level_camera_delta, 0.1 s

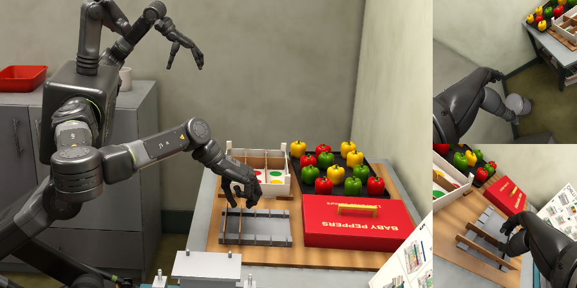R 68 630 1183, 9 100 -1, 100 -9 -3, 22, tips 15 29 124, 23 65 125, 7 65 125, -10 41 66, -21 39 60. L -114 466 1943, 0 100 0, -100 0 -4, 96, tips 15 12 123, 21 -106 124, 4 -106 125, -13 -107 122, -28 -104 102. Base. Camera 1517, 0 37 93, 100 -1 0

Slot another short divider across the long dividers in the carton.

R500509500500500500492t500505500i500496500m500496500r500500499l500499499 L500500500500500500500 B500500500
